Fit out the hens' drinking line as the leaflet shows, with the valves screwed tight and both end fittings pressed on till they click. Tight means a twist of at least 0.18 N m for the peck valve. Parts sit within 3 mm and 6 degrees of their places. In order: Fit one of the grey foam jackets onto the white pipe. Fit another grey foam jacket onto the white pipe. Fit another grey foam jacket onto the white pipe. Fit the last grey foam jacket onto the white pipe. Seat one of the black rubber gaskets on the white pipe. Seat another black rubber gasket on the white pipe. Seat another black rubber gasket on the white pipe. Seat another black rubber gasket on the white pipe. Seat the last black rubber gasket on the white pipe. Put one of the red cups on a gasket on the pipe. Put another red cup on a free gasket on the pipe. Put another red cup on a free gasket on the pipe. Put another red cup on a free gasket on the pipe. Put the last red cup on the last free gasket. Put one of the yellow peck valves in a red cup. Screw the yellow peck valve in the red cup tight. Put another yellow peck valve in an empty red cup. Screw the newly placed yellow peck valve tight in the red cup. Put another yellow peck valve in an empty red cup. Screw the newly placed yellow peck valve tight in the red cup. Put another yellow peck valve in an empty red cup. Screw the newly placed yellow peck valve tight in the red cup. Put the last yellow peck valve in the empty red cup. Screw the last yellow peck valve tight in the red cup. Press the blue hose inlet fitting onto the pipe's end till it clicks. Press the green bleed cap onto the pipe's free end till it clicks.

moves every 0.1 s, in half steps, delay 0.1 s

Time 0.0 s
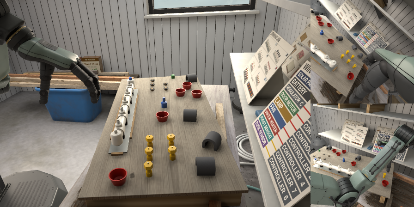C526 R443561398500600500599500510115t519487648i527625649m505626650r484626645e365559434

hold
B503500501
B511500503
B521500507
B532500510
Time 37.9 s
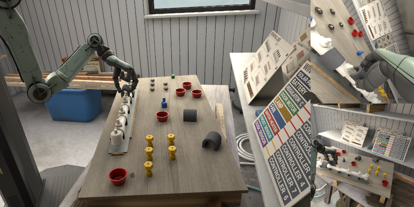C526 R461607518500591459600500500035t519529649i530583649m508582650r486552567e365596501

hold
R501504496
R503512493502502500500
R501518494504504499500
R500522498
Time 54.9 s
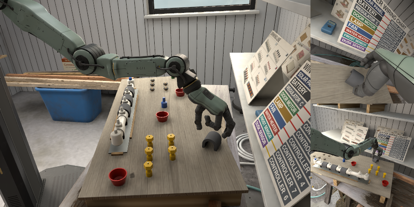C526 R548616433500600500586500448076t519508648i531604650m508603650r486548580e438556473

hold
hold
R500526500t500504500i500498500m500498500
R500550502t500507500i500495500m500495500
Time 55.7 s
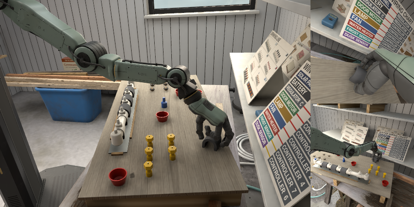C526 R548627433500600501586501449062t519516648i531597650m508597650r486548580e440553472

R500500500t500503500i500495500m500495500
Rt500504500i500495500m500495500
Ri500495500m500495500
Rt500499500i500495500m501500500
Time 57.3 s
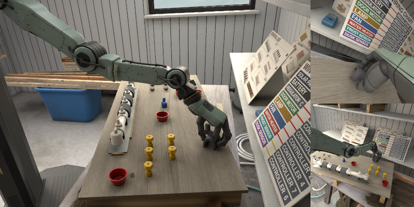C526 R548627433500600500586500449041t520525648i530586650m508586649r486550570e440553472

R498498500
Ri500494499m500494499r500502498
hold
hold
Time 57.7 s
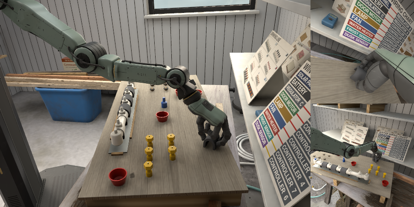C526 R548626433500600500586500449039t519527648i531585650m508585650r486551568e440554472

R494480501t501512498i499494499m500494498
R487462505500498500500
R472462511500496500500
R460470513500496500500
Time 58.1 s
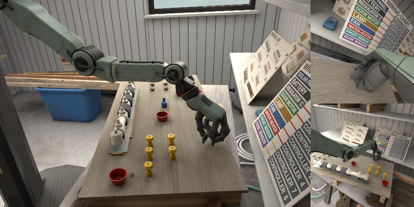C526 R546621434500600500586500449037t519528648i530584650m509584649r486552567e437557473

R454474515500494500500
R451474518500492502500
R439476522500490502500
R430476524500488502500
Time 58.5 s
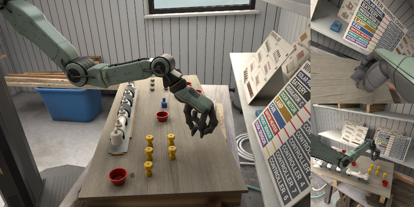C526 R536615438501600500589499454036t519528648i530584650m509584649r486552567e427569476

R420478527500484502500i500494499m499494499
R415478530500480502500
R409478531500480502500
R407476532500480502500
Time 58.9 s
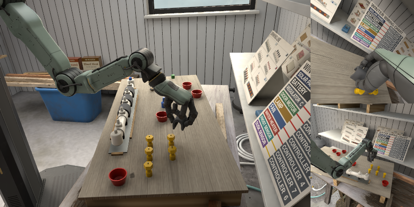C526 R518610444501600499594499465036t519528648i531583650m508583650r486552567e413580479

R405476534503480503500
R403478535503480503500
R403478533501480504500
R405476532501480504500
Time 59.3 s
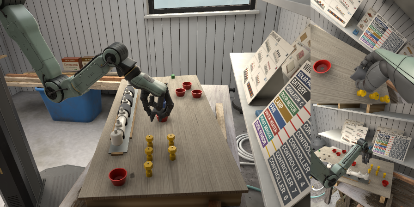C526 R496605451501600499598499479035t519528648i531583650m508583650r486552567e398588483

R405478534501480504500
R403482535501480504500
R403492535502482502500
R405508532502486502500
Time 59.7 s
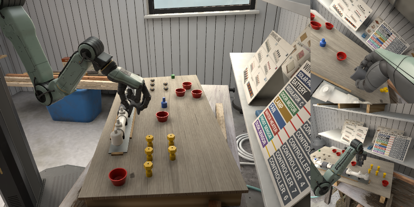C526 R475600459501600499600499494035t519528648i531583650m508583650r486552567e384593488

R424526526501490504500
R455542517
R479538507
R492520502
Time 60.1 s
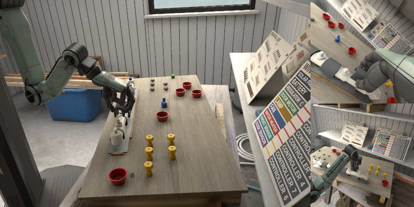C526 R461606464500600500600500500035t519528648i531583650m508583650r486552567e369596495

hold
hold
R500502500
R502516500502500498500
R502530500501498494500
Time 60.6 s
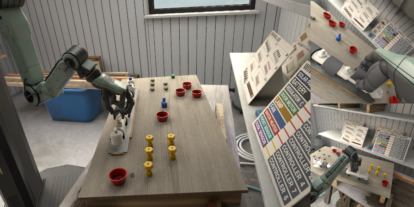C526 R461608464500600500600500500035t519528648i531583650m508583650r486552567e368596496

R500530500
R498522500
R498518500500500498500
R500520500
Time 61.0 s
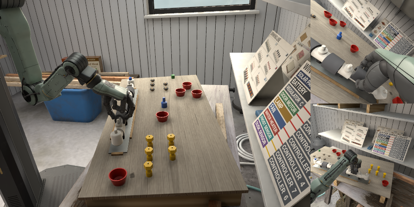C526 R461614464502600500600498501035t519528648i531583650m508583650r486552567e364596498

R502526500
R500532500
R500540500
R500544500
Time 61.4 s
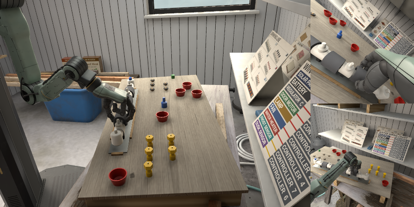C526 R461616464504600500600496501039t519525648i531583650m508583649r486552567e362596499

R498534502
hold
hold
R498502500500498500500t501509499i499495499m500495499
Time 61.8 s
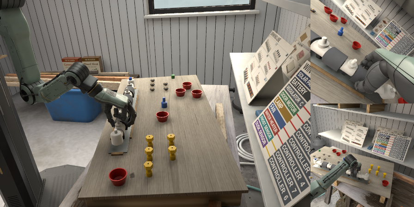C526 R461622464503600500600497501045t519522649i531586650m508586650r486552567e360596500

R498500500500496500500t500501500i500499500m500499500
Rt499500500i500499500
Rt499500500i500499500m500499500
Ri500499499m500499499
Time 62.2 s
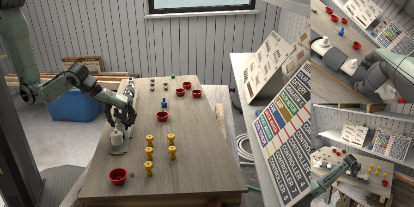C526 R461622464504600500600496502050t519520649i531589651m508589651r486552567e360596500

Rt500500499i500499499m500499499
R500500500t500497499i500503499m500503499r500500501
Rt500494500i500507500m500508499r500498505
Rt500492500i499510500m500511499r500499506
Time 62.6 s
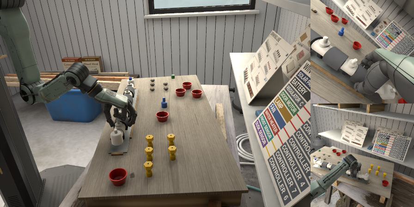C526 R461622464503600500600497502056t519517648i531592650m508591650r486552568e360596500

Rt500496500i499506500m500507499r500499506
Rt501500500i500502500m500502500r500499506
R500494500t500506500i500497500m500497500r500498507
R500474500t500509500i500493500m500493500
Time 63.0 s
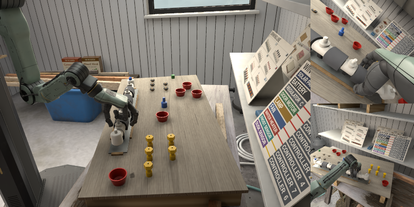C526 R461622464503600500600497502068t520513649i531599650m508600650r487550576e361596500

R500458500t500510500i500490500m500491500
R500452500t500504500i500495500m500495500
R502448508t500503500i500495500m500495500
R507442529t500502500
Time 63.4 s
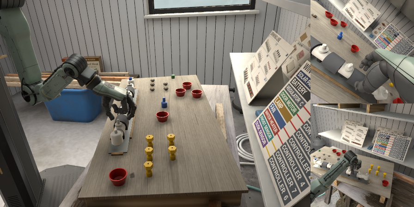C526 R461612464504600500600496502050t520522649i531590650m508591650r486548580e363596498

R513446555i500498500m500499500r500500499
R520462579500500502500t500499500
R524478597t500499500
R524490603t500504500i500498500m500498500
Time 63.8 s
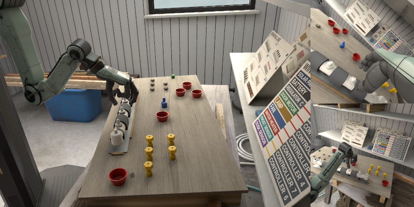C526 R465602478503600500600497502047t520523649i531588650m508589650r486549579e367596497

R524498605t500502500i500499500m500498500r500500501
R526504605502500502500t500504500i500498500r501500500
R526508603t500499500i500501500r500500501
R524510603
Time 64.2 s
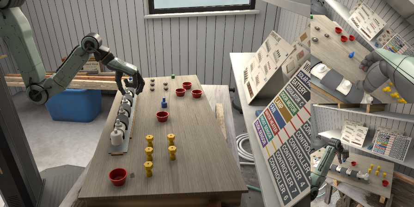C526 R470602501502600500600498502042t520526649i531586650m508588650r487549580e369596499

R524510603502500500500
R524512603
R526514603502500500500
R526516603
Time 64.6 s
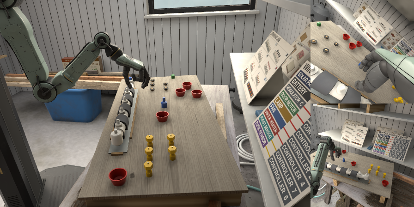C526 R476604524502600500600498501044t520524649i531588650m508587650r487548580e374595502

R526516603500500502500
R524516603
R524516603502500500500r500500499
R523518601
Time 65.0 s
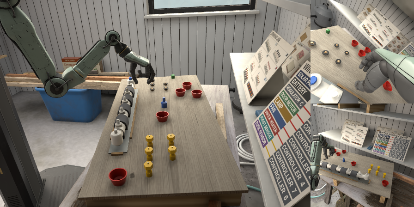C526 R481608548500600499600500501044t520524649i531588650m508587650r487548580e383594509

R525518601502502500500
R525520601
R525524601502500500500
R524530597
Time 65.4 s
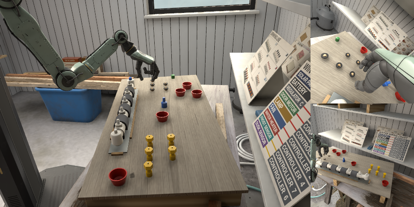C526 R487613570500600499600500500044t520524649i531588650m508587650r487548579e391590519

R523534589
R516540568502500500500
R510536543
R506520517
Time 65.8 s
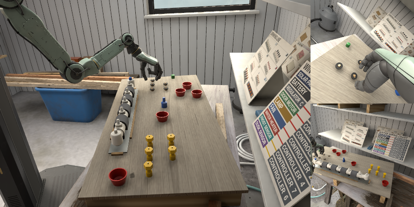C526 R491621588500600499600500500044t520524649i531588650m508587650r487548579e397585529

R503506503
hold
R500500498
R500506498
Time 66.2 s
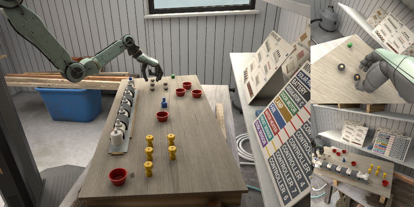C526 R491622590500600500600500500044t520524649i531588650m508587650r487548579e398584530

R500522498
R500534498
R502532500
R500522500
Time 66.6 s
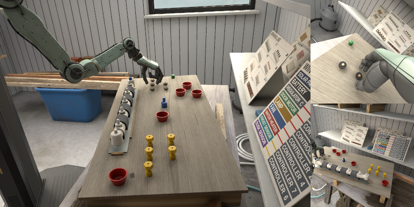C526 R491627589500600500600500500044t520524649i531588650m508587650r487548579e397585530

R500510500
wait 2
Rt500501500i500499500
Rt500504500i500496500m500496500
Rt500505500i500495500
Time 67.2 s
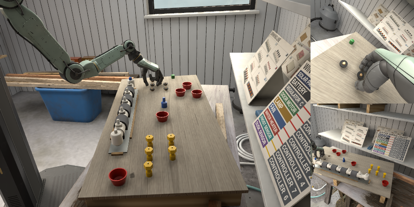C526 R492629589500600500600500500044t520524649i531587650m508587650r487548579e397585529

Rt500505500i500495500m500496500
Rt500504500i500495500m500496500
Rt500504500i500495500m500496500
Rt500504500i500495500m500496500
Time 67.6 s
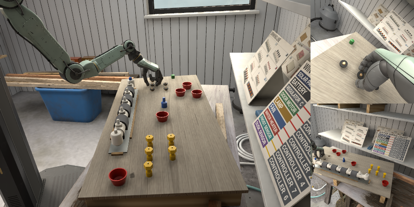C526 R492629589500600500600500500033t520530649i531581650m508582650r487548579e397585529

Rt499504500i500495500m500496500
Rt499504500i500495500m500496500
Rt500504500i500495500m500496500
Rt500499500i500499500m500496500
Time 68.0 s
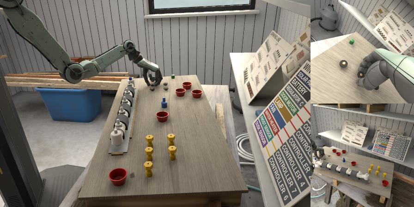C526 R492629589500600500600500500023t519534649i531575650m508577650r487548579e397585529

Rt500502499i500498499m501500500
Rt501506499i499497499m500499500r500500499
Rt501508498m500499499r500500496
Rt501507499
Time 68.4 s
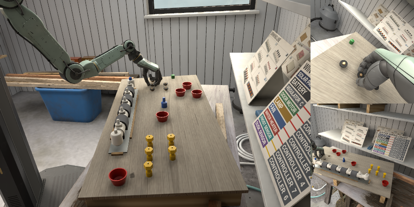C526 R492629589500600500600500500021t519534649i531574650m508576650r487549579e397585529

Ri500496499m500498499r500500496
Rr500500497
Rr500501497
hold
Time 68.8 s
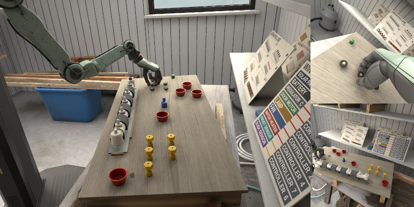C526 R492629589500600500600500500020t519536649i531574650m508576650r487549574e397585529

hold
R500490500
R500478500
R497462497
